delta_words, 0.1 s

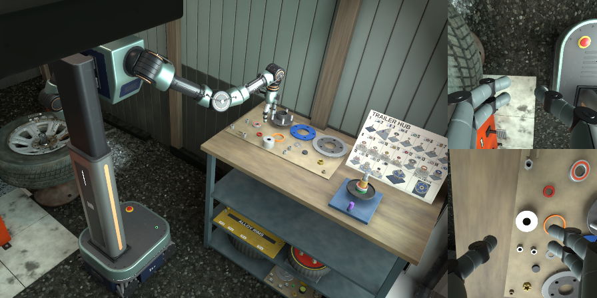R 279 990 1548, 0 100 0, 42 0 91, 65, tips 0 -41 145, 12 40 146, -12 40 147. L -693 1435 1690, -11 99 6, 75 12 -65, 30, tips 0 24 145, 12 -23 147, -12 -23 147. Base. Camera 2028, 4 62 79, 100 -6 0

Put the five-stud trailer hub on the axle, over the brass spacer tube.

R right 1 down 1 near 1 tipaway 0 open 1t500500500i500500500m500499500 L right 1 up 1 near 1 tipaway 0 open 1t500500500i500500500m500500500 B501512501
